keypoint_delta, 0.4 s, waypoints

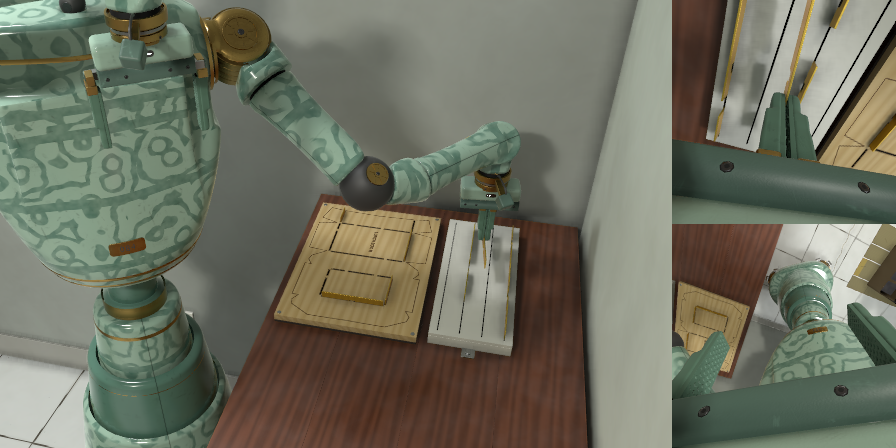R -226 448 810, 0 100 0, -93 0 -37, 110. L 297 895 1183, 1 100 -1, -99 1 11, 1. Base. Camera 961, 0 59 80, 100 0 0

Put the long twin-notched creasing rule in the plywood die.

R499500500501500500501500500 L425495537504499492493500510 B500500500
